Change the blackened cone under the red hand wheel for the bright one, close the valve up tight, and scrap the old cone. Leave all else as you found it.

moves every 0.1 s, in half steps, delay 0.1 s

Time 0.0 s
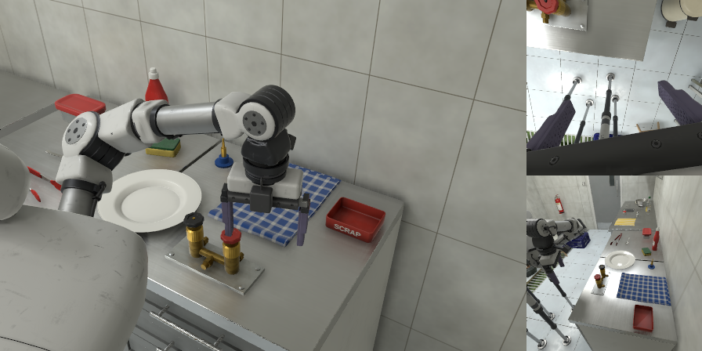C535 R498646409500600500598500482110e422621443

hold
B504502500
B513507500
B525514500
B537520499
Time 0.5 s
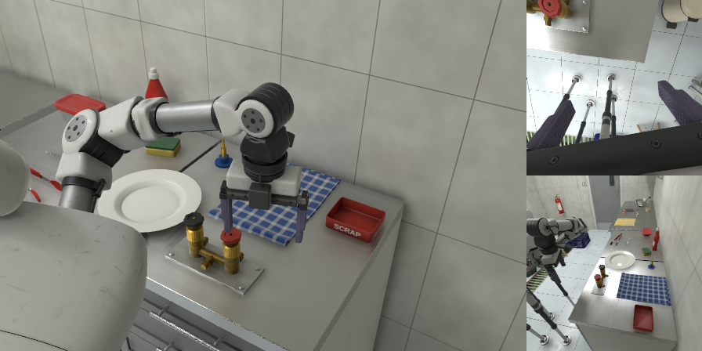C535 R497646413500600501598500482110e422621446

B547525499
B552528499
B554530500
B552529500
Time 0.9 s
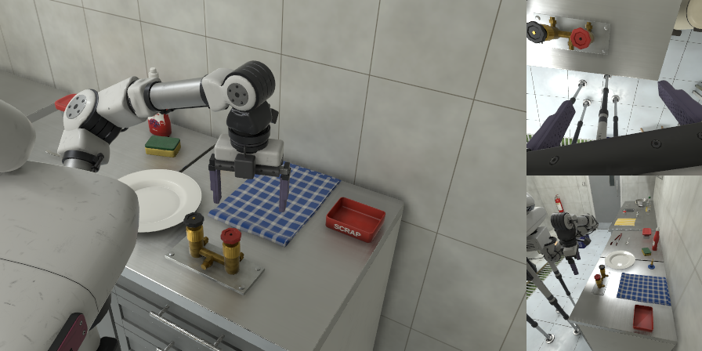C535 R490646435500600500598500481110e415621466

B547526499
B539521499
B528515500
B516508500
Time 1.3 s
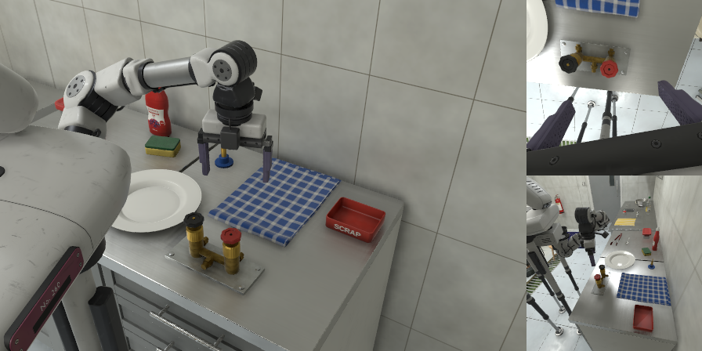C535 R484647456500600500598500481110e408621488

hold
hold
hold
hold
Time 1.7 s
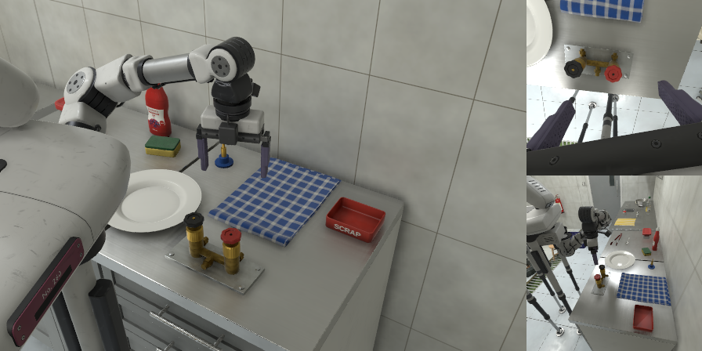C535 R483646458500600500598500481110e407621492

hold
hold
hold
R498512496500516500491
R498526493500532500483
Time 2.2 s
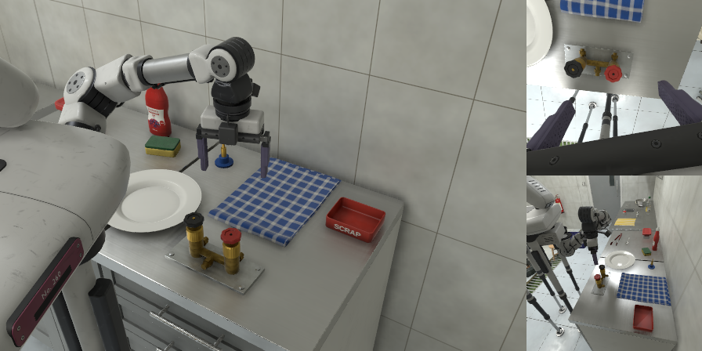C535 R483646458500600500598500481110e407621492

R496530492500538500500
R495530490500538500475
R495530490500538500500
R496530492500538500478e501520508
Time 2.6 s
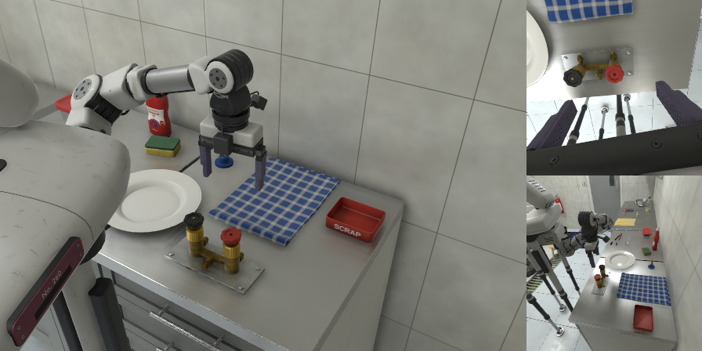C535 R482652456500600500590500457097e409628495

R496528492500538500500e498514506
R498526493500538500492e496510505
R498526493500538500500e498514506
R497528495500536500500e493508505
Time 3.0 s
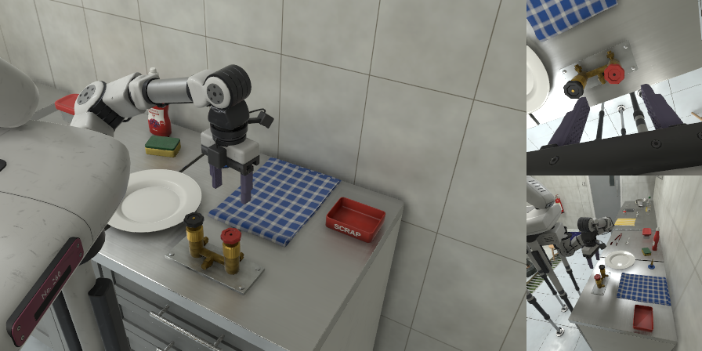C535 R482658454500600500574500433067e409632497

R496538492500526500500e492512506
R496550492500512500500
R497550495500504500500
R500538497
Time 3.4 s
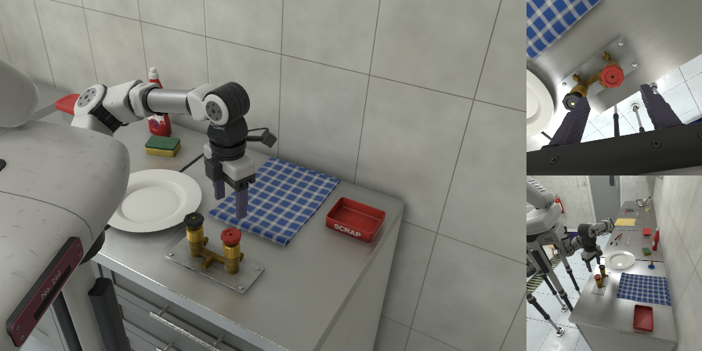C535 R481667453500600500560500420067e408635498

R498520499
hold
R500500500
hold
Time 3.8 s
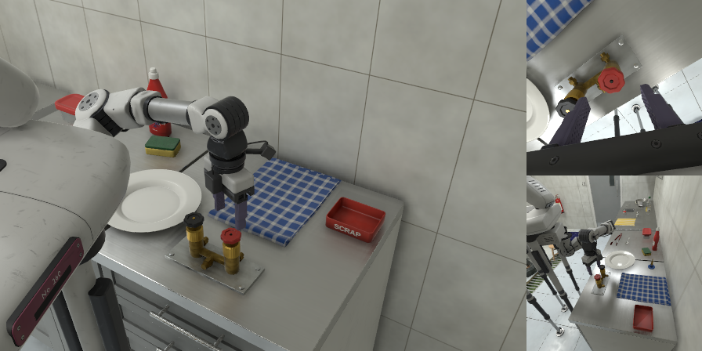C535 R481672452500600500560500420067e408637499

R502504501500500500494
R500522503
R499542504499500502490e487504502
R499552507e483508504
R500550506
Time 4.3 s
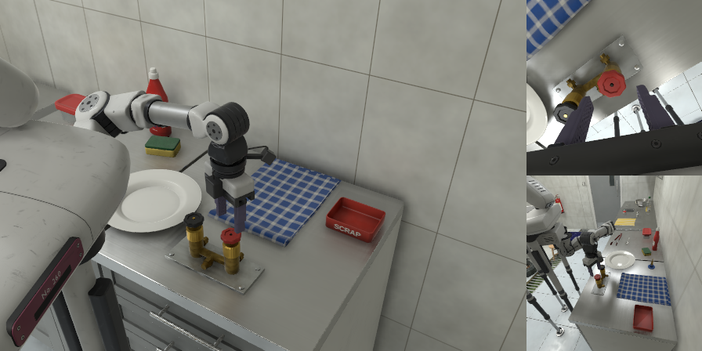C535 R481677453500600500560500420057e407639500

R500542503
R500534500
R500520500
R500506500
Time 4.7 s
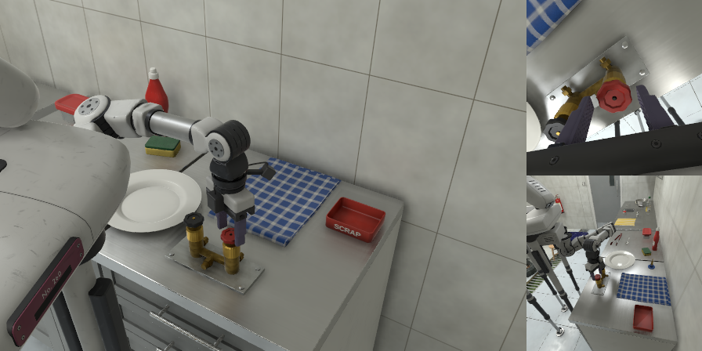C535 R481686454499600500560500420057e406642501

hold
R500500500500502500460
R500500500500502500460
R500500500500500500460
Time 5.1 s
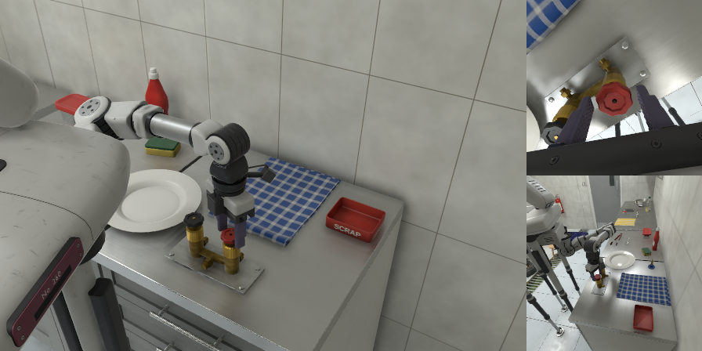C535 R481687454500600500559500419057e406643501

hold
R500500500500500500460
R500500500500500500490
R500500500500500500490
R500500500500500500490
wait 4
R500474500
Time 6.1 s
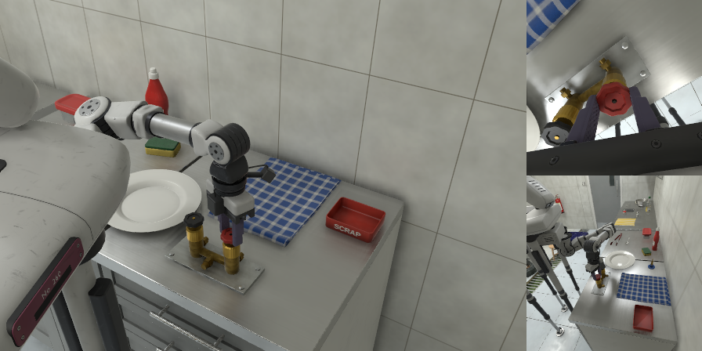C535 R481687454500600500559500419040e406643501

R501450498
R512450492
R524468484
R543502477
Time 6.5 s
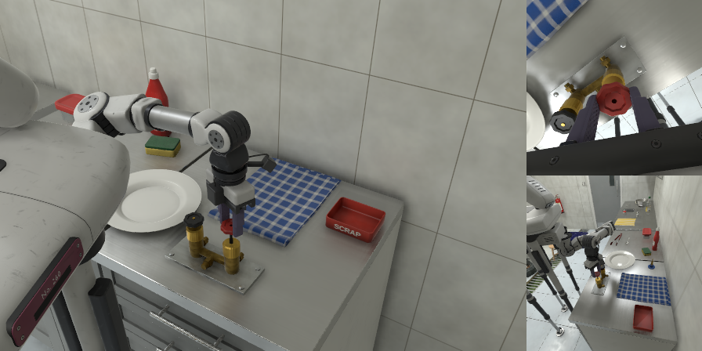C535 R482679453500600500559500419040e407639500

R558534465
R570554460
R576562457500500497500
R577566455
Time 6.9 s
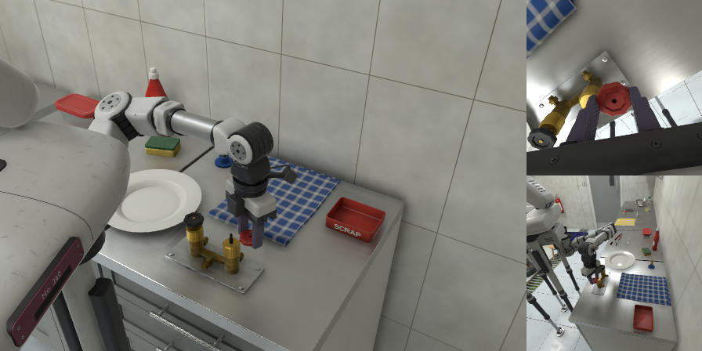C535 R493684446499600500559501419040e421638497

R573568457
R561568465
R545568475
R524562487
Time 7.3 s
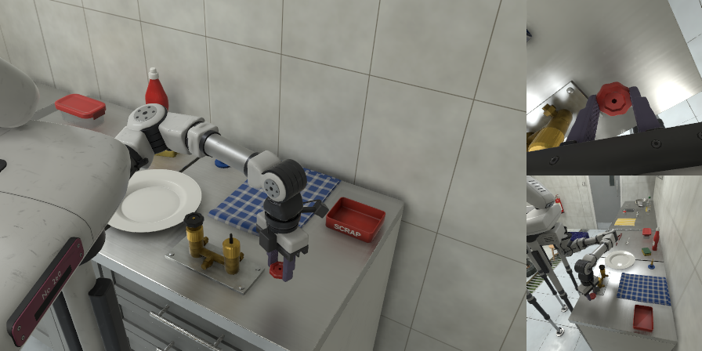C535 R508699438499600500559500419040e438644493

R510554495
R501540498
R499528502
R499516502
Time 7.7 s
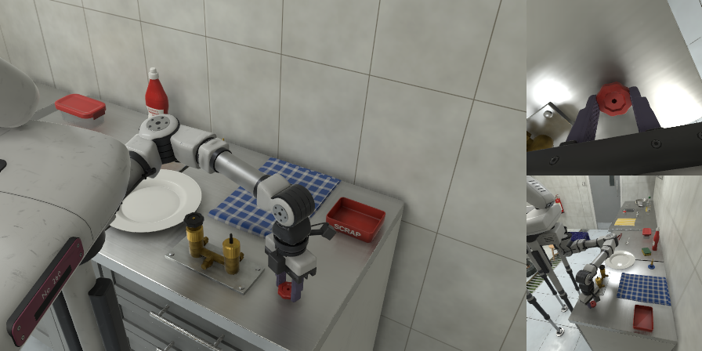C535 R512710436500600500559500419040e442649493

R500508500500500500518
hold
hold
hold
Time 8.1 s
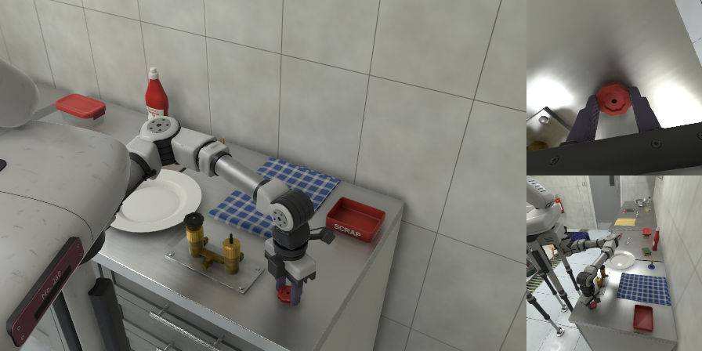C535 R511712436500600500559500419040e442650493

hold
hold
hold
hold
R500476500
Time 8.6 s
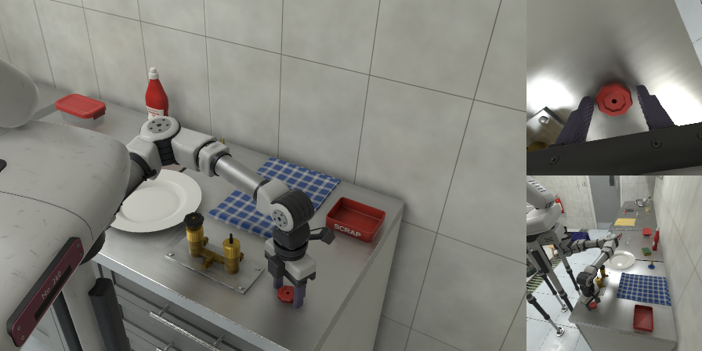C535 R511712436500600500559500419058e442650493

R497452500
R492436504
R484434510500502500500
R477444515500514500500
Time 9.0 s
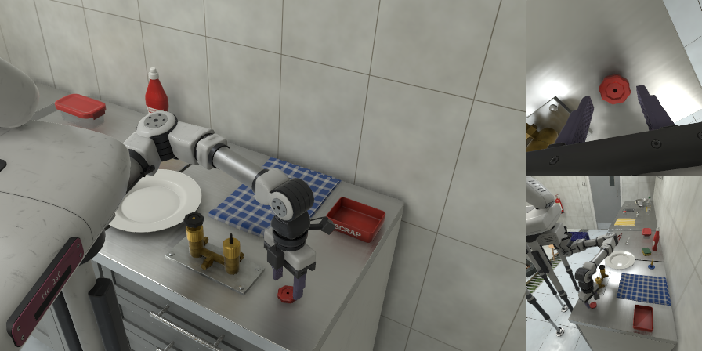C535 R511704436500600500559500419058e440646493

R469460518500526500500
R461472522500534500500
R454476527500536500497
R450478528502536501500
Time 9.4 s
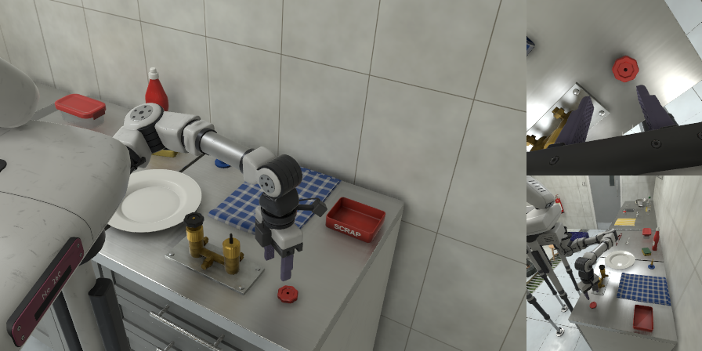C535 R504694440501600500545500411058e433643495

R449480530500534503500
R450480531499534502500
R450480531500536500500
R451484527502536501500
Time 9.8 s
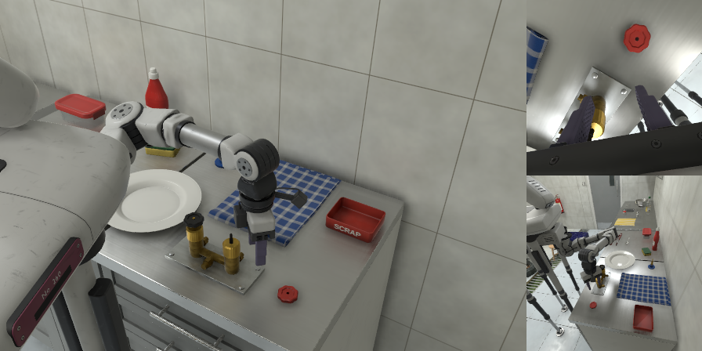C535 R494690446500600499520499402055e421645499

R457488523502536501500
R462496523500534500497
R466508521500532500500
R477528515500530500500
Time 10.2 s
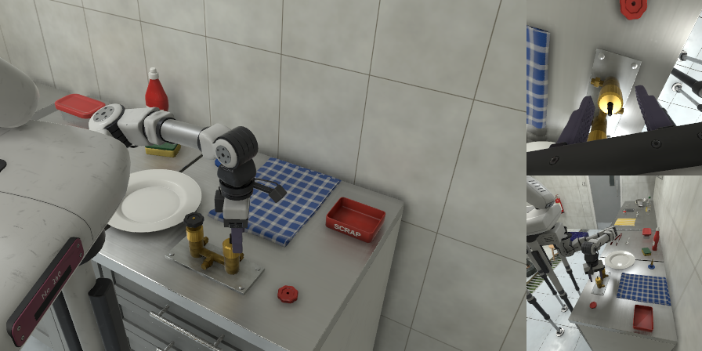C535 R484687452500600500494500400055e411648502

R488542508502528501500
R496544502502522501500
R498534499500514500500
R500518500500508500500
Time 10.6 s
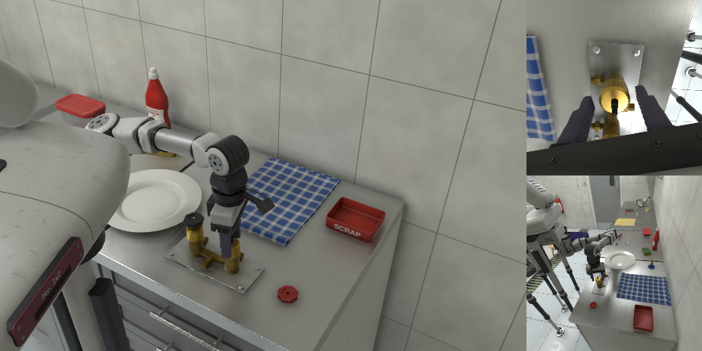C535 R481694454500600500473500404055e408655503

hold
R500502500
R500500500500498500460
R500500500500498500460
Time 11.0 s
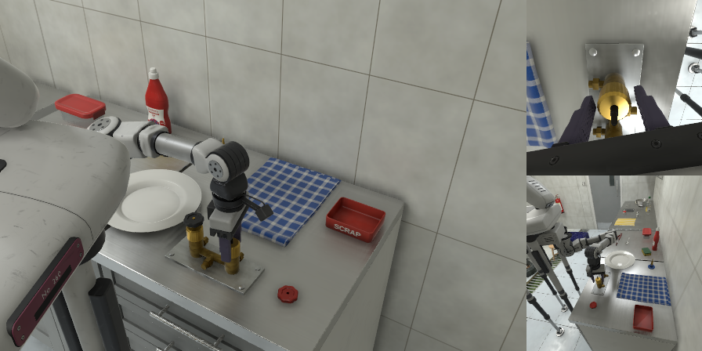C535 R480697454500600500470500405052e408656503

R500500500500500500462
hold
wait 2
R500500500500474500500
R500498500500444500500
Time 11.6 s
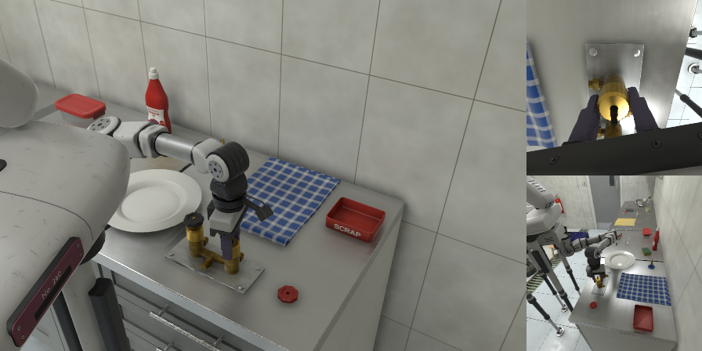C535 R480697454500600500471500404036e408656503

R500498500500418500500
R500498500500402500500
R500496500500396500500
R502496501500396500500
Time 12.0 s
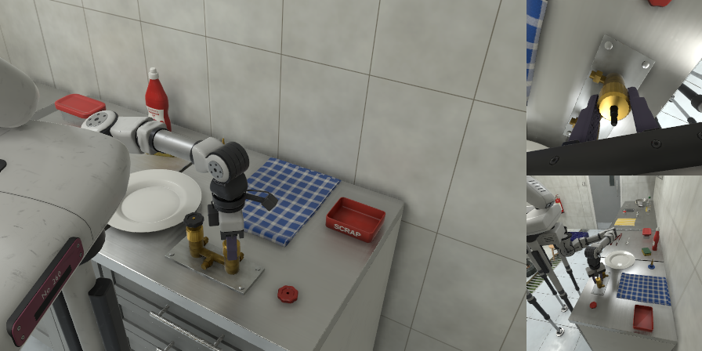C535 R480697454500600500524500403036e406651503

R502496501498396499500
R502496501498396499500
R502496501500396500500
R502496501498396499500
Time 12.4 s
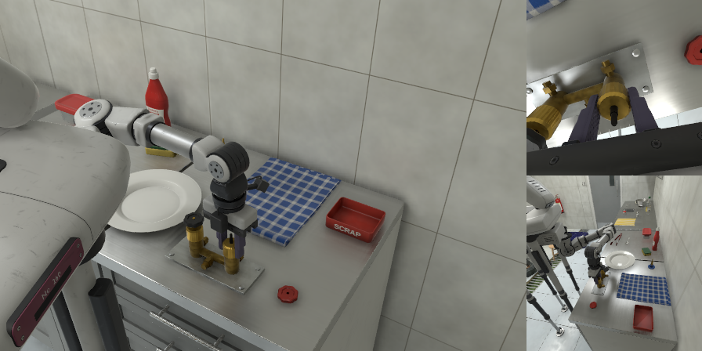C535 R481697453500600500585500447036e404643501

R502496501498398499500
R500496503500398500500
R499496502500396500500e497490497
R499496502500396500500
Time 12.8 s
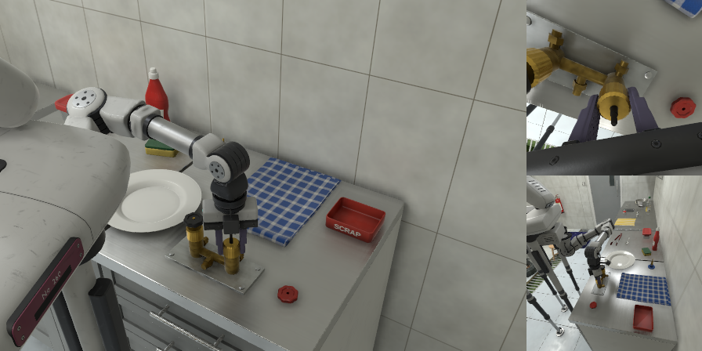C535 R481697453500600500598500520036e403635499

R499496502500396500500e497506503
R499496502500396500500e497502500
R499496502500398500500e499504502
R499496502500398500500e499502502
